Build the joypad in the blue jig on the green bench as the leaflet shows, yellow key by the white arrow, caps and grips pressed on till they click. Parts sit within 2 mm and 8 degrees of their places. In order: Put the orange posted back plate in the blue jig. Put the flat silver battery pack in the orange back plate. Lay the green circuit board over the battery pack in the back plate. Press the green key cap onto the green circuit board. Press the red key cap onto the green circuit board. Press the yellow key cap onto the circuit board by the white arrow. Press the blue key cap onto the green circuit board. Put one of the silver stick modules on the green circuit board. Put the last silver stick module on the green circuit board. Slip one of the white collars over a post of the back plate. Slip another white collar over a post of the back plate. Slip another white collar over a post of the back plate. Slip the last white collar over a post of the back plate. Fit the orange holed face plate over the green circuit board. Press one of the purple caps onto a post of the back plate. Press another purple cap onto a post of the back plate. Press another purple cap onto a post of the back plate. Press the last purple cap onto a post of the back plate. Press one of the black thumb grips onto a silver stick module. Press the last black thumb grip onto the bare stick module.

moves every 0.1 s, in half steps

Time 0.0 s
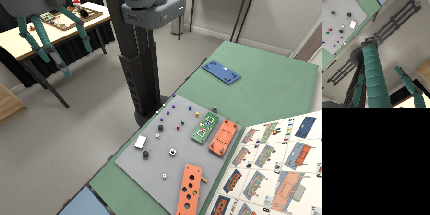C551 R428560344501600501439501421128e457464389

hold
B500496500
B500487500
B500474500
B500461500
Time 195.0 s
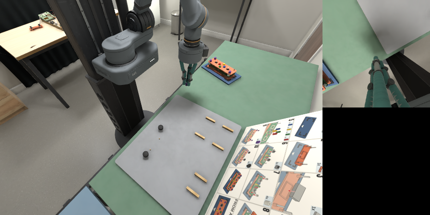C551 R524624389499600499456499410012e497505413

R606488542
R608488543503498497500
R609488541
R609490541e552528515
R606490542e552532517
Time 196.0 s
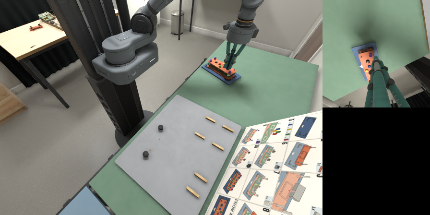C551 R581618411498600500457499410012e528519420

R569500527
R553506520
R537512515
R523518508499500497500
R509520504
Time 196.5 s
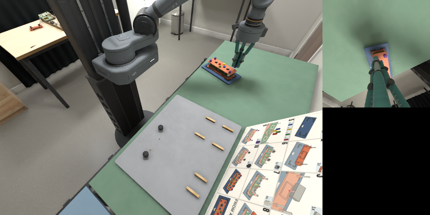C551 R592621416499600500457500410012e537527421

R504514502
hold
hold
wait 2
R500502500
R500504500
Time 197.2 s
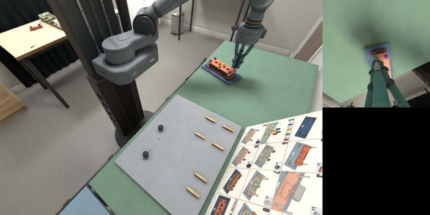C551 R592622416500600500457500410012e537528421

R501506498
R500508500
R500508500
R500510500
R500510500
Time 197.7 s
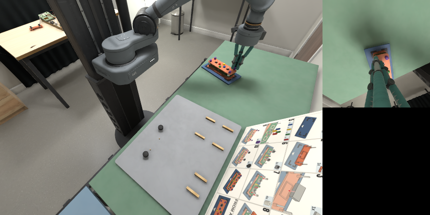C551 R592624416500600500457500410012e538529421

R500512500
R500512500
R500514500
hold
R500510500
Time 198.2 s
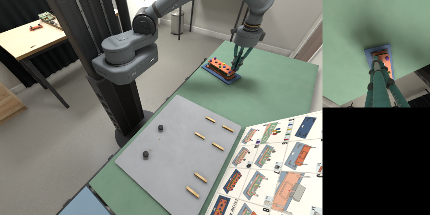C551 R592625416500600500457500410012e538529421

R500506500
R500502500
R500500500
hold
hold
R500500500500500500510
